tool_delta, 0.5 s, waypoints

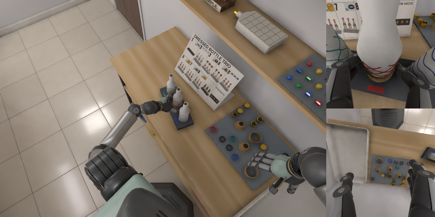R 365 726 83, 0 100 0, -71 0 70, 126, tips 0 -75 145, 23 74 147, 0 74 147, -23 74 147. L 57 1081 556, 69 58 43, 49 6 -87, 65, tips 0 41 145, 23 -36 146, 0 -42 147, -23 -91 138. Base. Camera 1155, -2 90 43, 100 3 0

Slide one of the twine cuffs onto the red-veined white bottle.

R500500500 L490499506500500500502t500501500i500500500m500499500r500500500 B500500500
